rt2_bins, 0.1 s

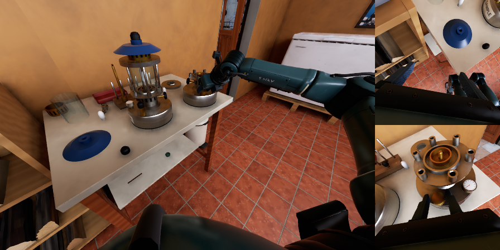R 638 -223 88, 70 15 -70, 21 -98 0, 39. L 320 379 147, 41 -11 -91, -26 -97 0, 110. Base. Camera 112 -20 340, 75 -18 -64, -23 -97 0

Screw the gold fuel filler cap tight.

0 128 128 128 129 128 155 164 128 128 128 128 128 128 0 128 128 128
